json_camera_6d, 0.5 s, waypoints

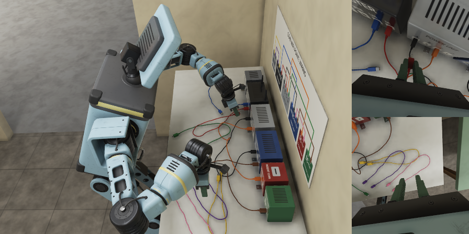R 107 272 1241, 15 76 63, -6 65 -76, 28. L 325 -23 1784, 42 65 63, 14 64 -76, 14. Base. Camera 2042, -9 -76 -65
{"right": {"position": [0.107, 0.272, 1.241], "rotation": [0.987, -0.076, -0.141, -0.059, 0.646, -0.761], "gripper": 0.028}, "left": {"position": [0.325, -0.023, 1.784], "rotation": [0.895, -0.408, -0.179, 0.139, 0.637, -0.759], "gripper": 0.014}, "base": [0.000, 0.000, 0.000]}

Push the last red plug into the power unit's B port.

{"right": {"position": [0.107, 0.272, 1.242], "rotation": [0.987, -0.075, -0.141, -0.059, 0.646, -0.761], "gripper": 0.028}, "left": {"position": [0.361, 0.028, 1.785], "rotation": [0.902, -0.299, -0.312, -0.044, 0.655, -0.754], "gripper": 0.000}, "base": [0.000, 0.000, 0.000]}
